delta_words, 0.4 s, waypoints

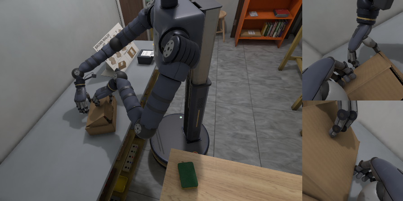R -494 761 688, 9 99 -13, 4 -14 -99, 73, tips 14 3 125, 21 91 126, 4 90 125, -13 91 122, -28 92 108. L -366 691 657, -21 98 -2, 97 21 11, 53, tips 15 -10 125, 21 -78 126, 4 -79 125, -13 -77 121, -28 -78 109. Base. Camera 1583, -9 73 68, 99 12 0

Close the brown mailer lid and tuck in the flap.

R down 1 tipaway 0 close 1t501499499i500499500m500500500r500501500l500500500 L left 2 down 18 near 1 tipaway 1 tipright 5 close 16t501487499i500504500m500502500r500504500l500504500
